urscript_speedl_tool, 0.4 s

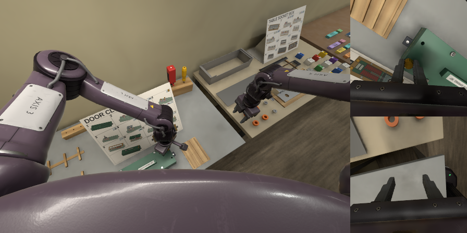R 340 648 371, 0 100 0, 37 0 -93, 58. L -42 693 209, 0 100 0, -51 0 -86, 18. Base. Head 0 60. Camera 769, 0 87 49, 100 0 0

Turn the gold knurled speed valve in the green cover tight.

speedl(in_tool([0.000, 0.000, 0.000, 0.00, 0.00, 0.00]), a=5) # right
rq_move(121) # right
speedl(in_tool([0.001, -0.001, 0.000, 0.01, 0.00, 1.94]), a=5) # left
rq_move(255) # left
set_base([0.000, 0.000, 0.000])
set_head([0.00, 0.00])
